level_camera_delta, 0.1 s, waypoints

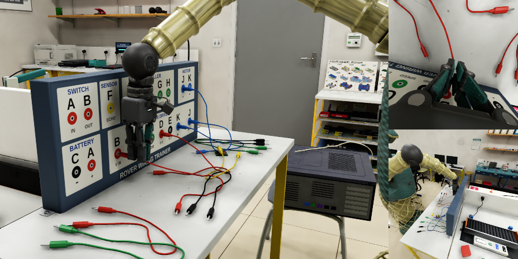R -137 293 872, -5 100 2, -44 -1 -90, 7. Camera 1233, 0 25 97, 100 -1 0

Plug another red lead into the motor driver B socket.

R491499505500500500501
